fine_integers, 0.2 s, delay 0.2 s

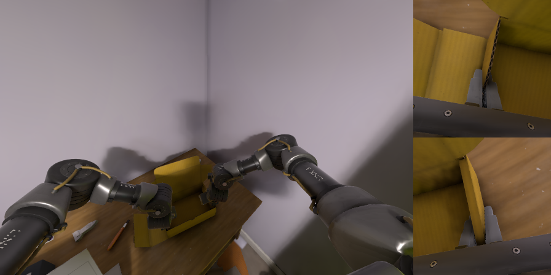R 550 -138 862, 46 7 -89, 16 -99 0, 10. L 508 87 858, 44 8 -89, 17 -98 0, 3. Base. Camera 145 -22 1549, 79 -22 -57, -26 -97 0
55042,-13825,86207,-30057,-2469,-7413,992,50848,8717,85803,-30078,-2628,-7143,269,0,0,0

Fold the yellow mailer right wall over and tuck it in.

55557,-13823,84407,-29713,-2554,-8243,2796,50946,8768,84814,-30122,-2503,-7140,0,0,-1,3
